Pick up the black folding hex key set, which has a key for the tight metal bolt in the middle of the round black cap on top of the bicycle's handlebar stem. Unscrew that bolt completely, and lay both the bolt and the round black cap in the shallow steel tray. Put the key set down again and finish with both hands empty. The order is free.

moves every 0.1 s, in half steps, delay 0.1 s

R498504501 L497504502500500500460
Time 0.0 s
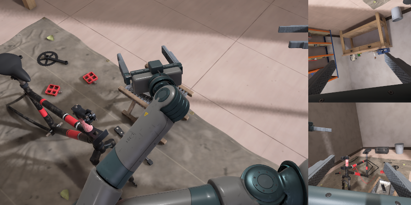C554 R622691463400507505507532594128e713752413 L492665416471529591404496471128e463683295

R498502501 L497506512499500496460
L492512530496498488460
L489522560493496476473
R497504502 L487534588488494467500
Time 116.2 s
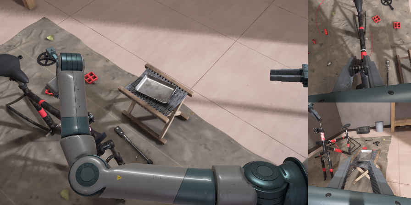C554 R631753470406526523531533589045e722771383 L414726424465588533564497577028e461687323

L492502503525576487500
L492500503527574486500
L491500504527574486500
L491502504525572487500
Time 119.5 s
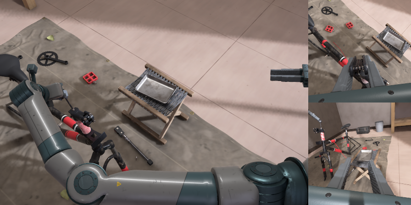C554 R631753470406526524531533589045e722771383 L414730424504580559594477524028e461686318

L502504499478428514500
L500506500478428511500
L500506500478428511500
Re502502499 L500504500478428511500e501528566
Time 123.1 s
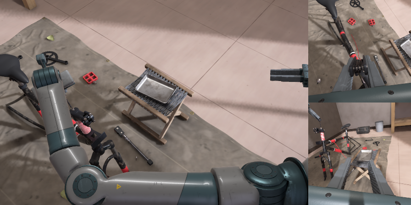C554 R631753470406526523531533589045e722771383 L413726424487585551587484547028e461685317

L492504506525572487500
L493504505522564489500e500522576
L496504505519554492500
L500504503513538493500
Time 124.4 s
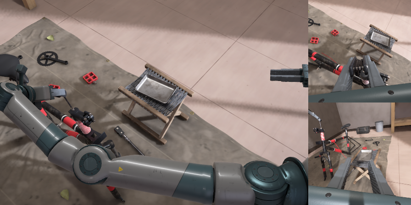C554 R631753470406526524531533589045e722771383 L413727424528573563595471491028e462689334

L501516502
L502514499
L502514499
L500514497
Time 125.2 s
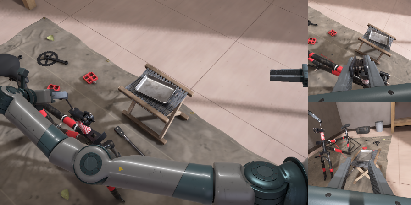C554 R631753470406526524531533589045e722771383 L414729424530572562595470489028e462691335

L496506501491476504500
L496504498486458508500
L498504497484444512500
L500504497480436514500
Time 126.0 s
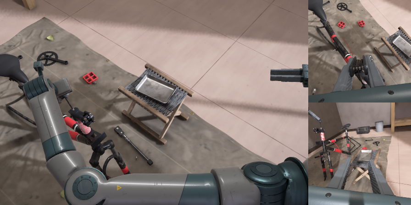C554 R631753470406526524531533589045e722771383 L414729424490583555589483542028e461684314

L500506500478428514500
L500504500479428512500
L500504500478426511500
L500504500478426511500e507534599
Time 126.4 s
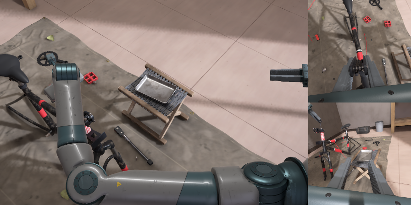C554 R631753470406526523531533589045e722771383 L415729423466587536566496575028e461686319

L500504500478426511500
L500504500478426514500
L500504500478426514500
L501504502478426514500
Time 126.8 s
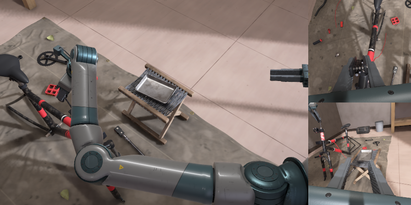C554 R631753470406526524531533589045e722771383 L415729423451587508531509595028e462692335

L503504500479426512500
L502504503479426512500
L504504502479426512500
L505506504481436511500e560482629
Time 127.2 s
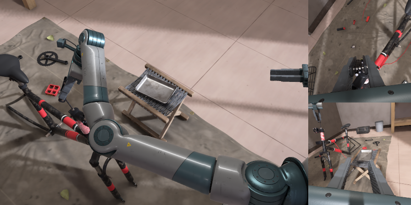C554 R631753470406526524531533589045e722771383 L415729423448582477490521597028e469695357

L505504504485448510500
L502502503492468506500
L500502503497482502500
L495494503
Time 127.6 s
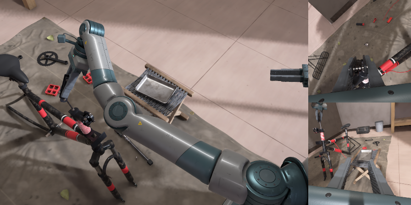C554 R631753470406526524531533589045e722771383 L416729424453577457464527589028e478692375

L493486505500500500500
L493486505503514498500
L492490503509532496500e458502431
L493498500514550492500e439506391
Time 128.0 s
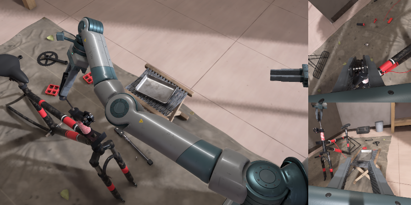C554 R631753470406526524531533589045e722771383 L415726425452577458465527590028e479691377

L493500497519564489500
L496500498520572486500
L496498498521574485500
L496498498521576485500
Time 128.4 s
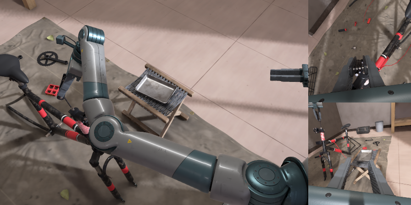C554 R631753470406526523531533589045e722771383 L414726424446583484499519598028e469692358

L494498499522576486500
L494500499522576486500
L496500501522576486500
L495500503522576486500
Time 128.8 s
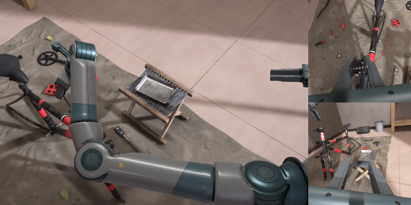C554 R631753470406526523531533589045e722771383 L414725424452587515540506591028e463690337

L494502502524576485500
L494502502524576485500
L494502502525576487500
L494502502525574487500
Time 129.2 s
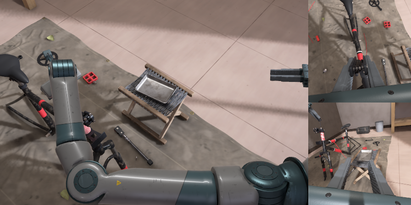C554 R631753470406526523531533589045e722771383 L413725424472586541574492567028e461686320

L492502503525574487500
L491502504527574486500
L491502504525572487500
L492502506523566488500
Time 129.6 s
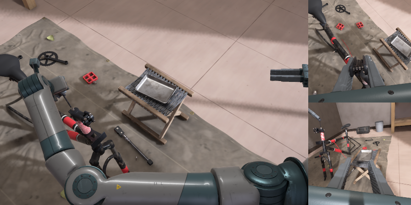C554 R631753470406526524531533589045e722771383 L413725424500581559593478530028e461684316

L495504503519556492500
L500506503513540493500
L501508502508524497500
hold
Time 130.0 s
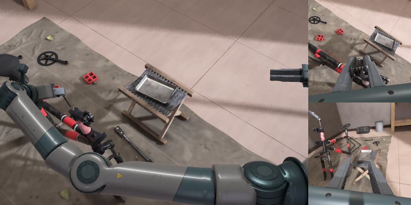C554 R631753470406526524531533589045e722771383 L412725424522574564596472499028e461689328

hold
L498504501502502499500
hold
hold
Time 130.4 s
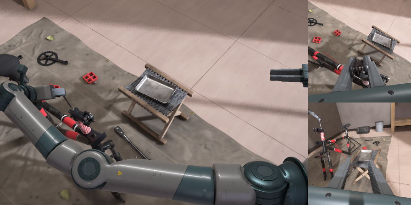C554 R631753470406526524531533589045e722771383 L412726424525573564596472496028e462689331

hold
L498510501502506499500
L498514501503512498500
L501518502
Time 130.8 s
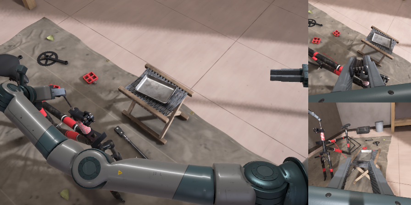C554 R631753470406526524531533589045e722771383 L412726424526572564596471494028e462689331

L501518502
L502516499
L502514499
L502514499
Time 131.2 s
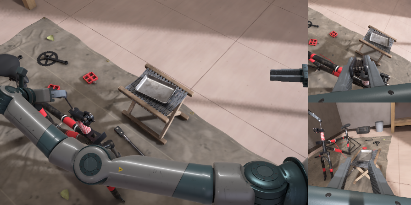C554 R631753470406526524531533589045e722771383 L413728424529571564595471490028e462690335

L500514500
hold
hold
L498506501
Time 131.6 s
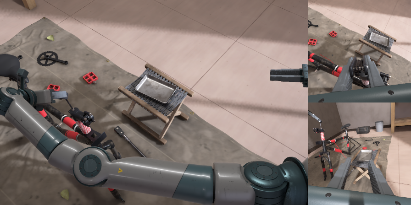C554 R631753470406526524531533589045e722771383 L413729424529571564595470490028e462691333

hold
hold
hold
L497506500497490502500
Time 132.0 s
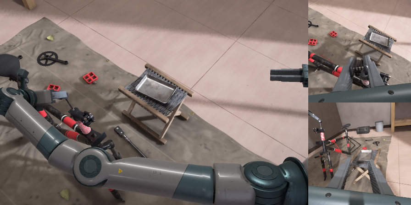C554 R631753470406526524531533589045e722771383 L413729424529571564595471490028e462691333

L497504500491476504500
L498504497486460508500
L500504497481446511500
L500504497479436512500
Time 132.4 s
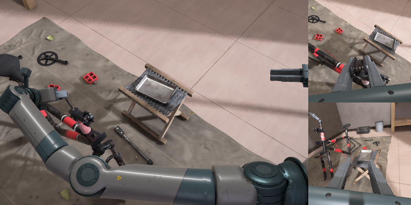C554 R631753470406526523531533589045e722771383 L413729424519575564596472504028e461689326

L502504496478432514500
L500506497478430514500
L502506499478430514500
L502506499478428514500
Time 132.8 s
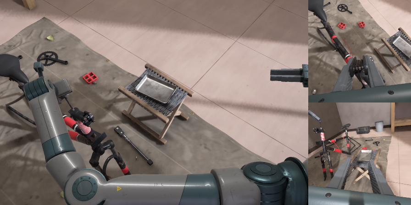C554 R631753470406526524531533589045e722771383 L414729424490583556589483542028e461683313

L502506499477428512500
L500506500478426511500
L500506500478426511500e502536585
L498506501478426511500
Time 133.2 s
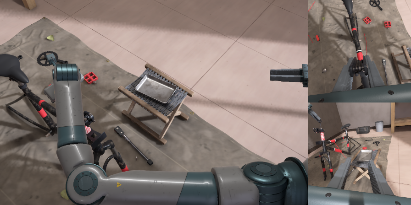C554 R631753470406526523531533589045e722771383 L415729423465586536566496575028e461686318

L500504500478426511500
L501504502478426511500
L503504500478426511500e526524629
L503504500477426512500
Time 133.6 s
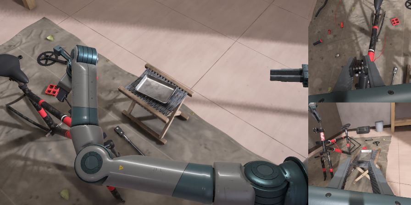C554 R631753470406526524531533589045e722770383 L415729423450586508531509595028e463692335

L504504502478426514500
L502504503479426512500
L502506503479426512500
L503506505483436510500e561482626
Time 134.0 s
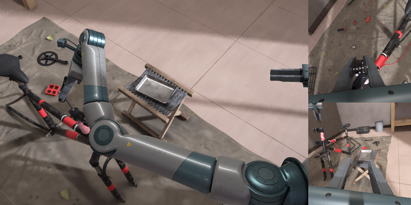C554 R631753470406526524531533589045e722771383 L415729424447582477490521597028e469695357

L505504504486448508500
L503502505492468506500
L500500503497482502500
L498494504
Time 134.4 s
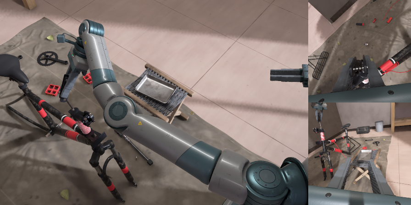C554 R631753470406526524531533589045e722771383 L416728424453577457463527589028e478692375

L493486505500500500500
L493486505503514498500
L492492503508532494500
L493498500514550492500e439508391
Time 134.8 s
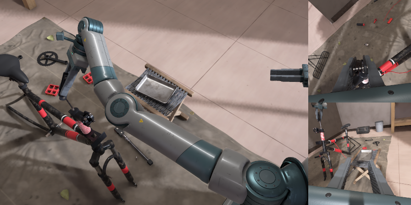C554 R631753470406526524531533589045e722771383 L415726425452577458465527590028e479690377

L493500497519564489500
L496498498521570488500
L498498497521574485500
L497500500521574485500
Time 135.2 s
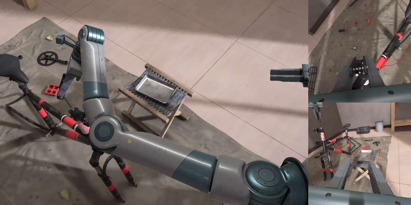C554 R631753470406526523531533589045e722771383 L414725424446583484499519598028e469692359

L496500501522576486500
L494500502522576486500
L494500502522576486500
L496500501522576486500
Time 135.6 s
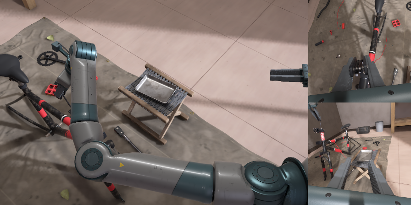C554 R631753470406526523531533589045e722771383 L414725424452587515539506592028e463690337

L496502501524576485500
L496502501525576487500
L494502502525576487500
L492502503525574487500
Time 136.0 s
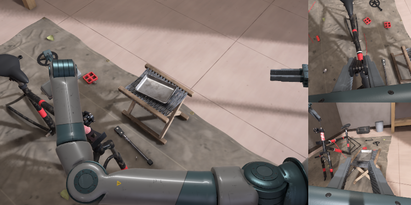C554 R631753470406526523531533589045e722771383 L413725424471586542573492568028e461686320

L492502503525574487500
L492502506525574487500
L491502504525572487500
L493502505523566488500
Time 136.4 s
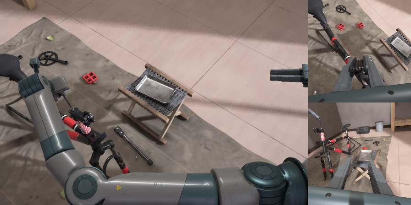C554 R631753470406526524531533589045e722771383 L413725424499581559593479531028e461684316

L495504503520554490500
L498506504514538495500
L500508503508524497500
hold
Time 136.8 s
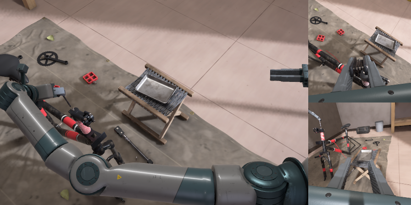C554 R631753470406526524531533589045e722771383 L412725425521573564596472500028e461689327

L500506500
hold
hold
hold
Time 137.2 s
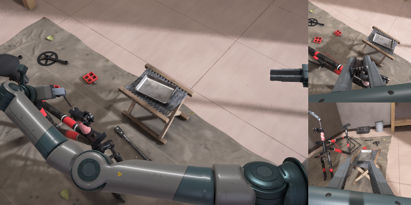C554 R631753470406526524531533589045e722771383 L412725424524573564596472497028e462689330

L498510501502508499500
L501514502503514498500
L501518502505514497500
L504518502
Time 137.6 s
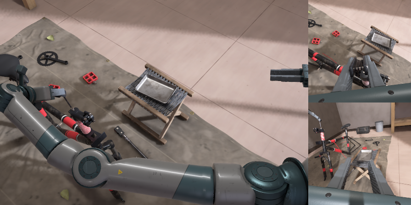C554 R631753470406526524531533589045e722771383 L413726424527572564595471492028e462690332

L502516499
L502512499
L500514500
L500512500
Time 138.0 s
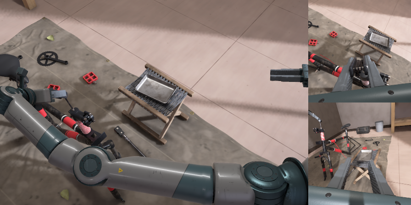C554 R631753470406526524531533589045e722771383 L413728424529571564595471490028e462691334

hold
hold
hold
L497506500496490501500e494486465
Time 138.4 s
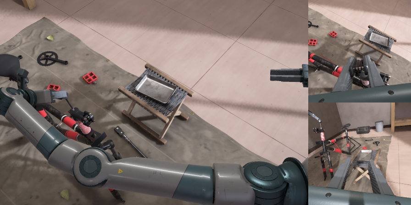C554 R631753470406526524531533589045e722771383 L413729424529571564595471490028e462691333

L496506498491476504500
L496504498486458508500
L498504497481446511500
L500504497479436512500
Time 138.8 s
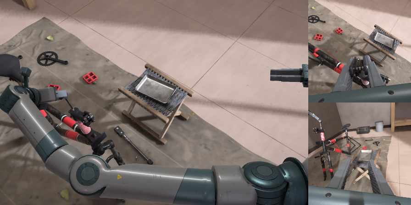C554 R631753470406526524531533589045e722771383 L413729424519575564596472505028e461689326

L500504497478432514500
L500504497478430514500
L500506497478430514500
L500506497479428512500
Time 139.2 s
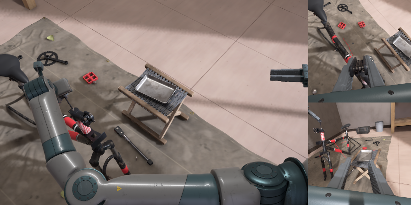C554 R631753470406526524531533589045e722771383 L414729424490583555589483543028e461684314

L500506500479428512500
L500504500478428511500
L500504500477426512500
L500504500477426512500
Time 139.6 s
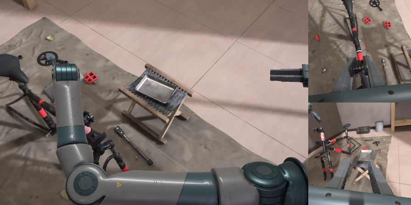C554 R631753470406526523531533589045e722771383 L414728423465586536566495575028e461686318

L500504500477426512500
L500504500478426511500
L500504500478426511500
L503504500479426512500e533512629
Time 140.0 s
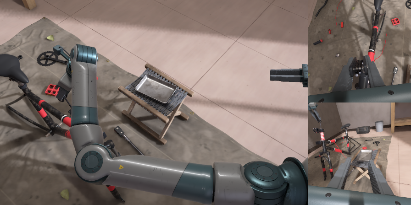C554 R631753470406526524531533589045e722771383 L415728423451587508531509595028e463692336

L503504500479426512500
L502504503479428512500
L502504503478428511500
L503504505481438511500
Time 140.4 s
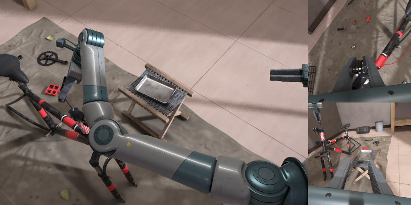C554 R631753470406526524531533589045e722771383 L415728423448582477490521597028e469694357

L505504504484450509500
L502502503492468506500
L500500503
L496494505
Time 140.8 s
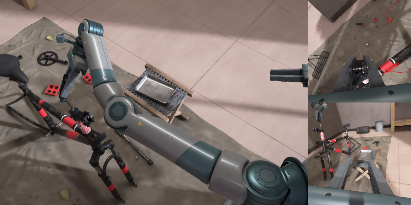C554 R631753470406526524531533589045e722771383 L415728424453577457463527589028e478692376

L495486506500502500500
L493486505503516498500e480490472
L492492503508532494500e461502435
L493498500514550492500e439508391
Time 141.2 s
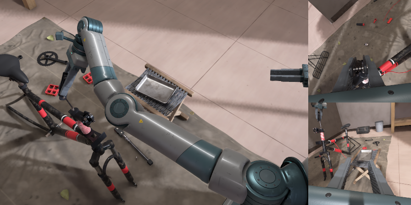C554 R631753470406526524531533589045e722771383 L415726424452578459465527590028e479690377

L494502499517564490500
L496500498521572488500
L496500498520574486500
L496498498521576485500
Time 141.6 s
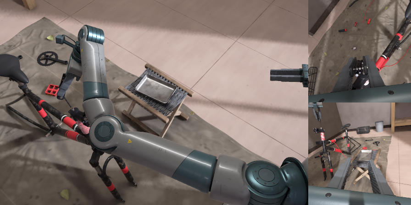C554 R631753470406526523531533589045e722771383 L414725424446583484499519598028e469692359

L496500501521576485500
L496500501522576486500
L495500503524576485500
L495500503524576485500
